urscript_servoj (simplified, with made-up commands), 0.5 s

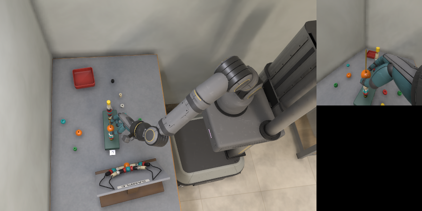R joints -23 31 -2 104 108 -51 -2, 574 46 914, 67 0 -74, 0 -100 0, 12, tips 13 21 104, 13 54 105, 6 37 56. Torso joints 510. Base. Camera 603 432 1959, -19 -38 -90, -97 22 11
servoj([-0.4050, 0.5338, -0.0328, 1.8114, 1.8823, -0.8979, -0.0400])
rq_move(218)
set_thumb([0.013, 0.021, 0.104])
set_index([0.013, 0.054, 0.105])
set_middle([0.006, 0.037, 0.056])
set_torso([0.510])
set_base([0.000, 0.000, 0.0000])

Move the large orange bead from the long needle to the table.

servoj([-0.3640, 0.3438, 0.0155, 1.7402, 2.0342, -1.0117, -0.3296])
rq_move(255)
set_thumb([0.014, 0.032, 0.101])
set_index([0.014, 0.044, 0.103])
set_middle([0.006, 0.038, 0.053])
